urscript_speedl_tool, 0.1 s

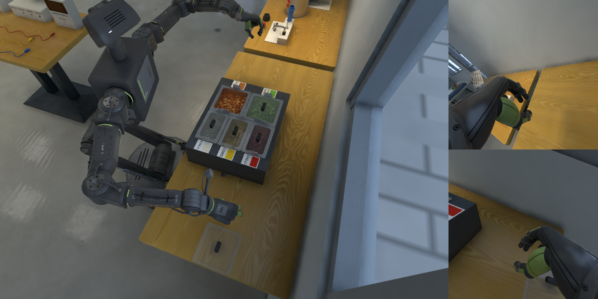R 14 953 348, 11 94 33, 94 1 -35, 31, tips 15 24 125, 24 70 125, 6 70 126, -10 40 66, -22 39 59. L 157 804 1227, 27 96 -4, -91 25 -32, 24, tips 15 -27 124, 24 -67 125, 6 -67 125, -10 -41 66, -21 -39 60. Base. Camera 1065, -1 84 54, 100 1 0

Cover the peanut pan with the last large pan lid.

speedl(in_tool([-0.226, -0.009, -0.014, 0.02, 0.02, 0.01]), a=5) # right
rq_move(173) # right
set_thumb([0.000, 0.000, 0.000]) # right
set_index([0.000, 0.000, 0.000]) # right
set_middle([0.000, 0.000, 0.000]) # right
set_ring([0.000, 0.000, 0.000]) # right
set_little([0.000, 0.000, 0.000]) # right
speedl(in_tool([0.000, 0.000, 0.000, 0.00, 0.00, 0.00]), a=5) # left
rq_move(191) # left
set_thumb([0.000, 0.000, 0.000]) # left
set_index([0.000, 0.000, 0.000]) # left
set_middle([0.000, 0.000, 0.000]) # left
set_ring([0.000, 0.000, 0.000]) # left
set_little([0.000, 0.000, 0.000]) # left
set_base([0.000, 0.000, 0.00])
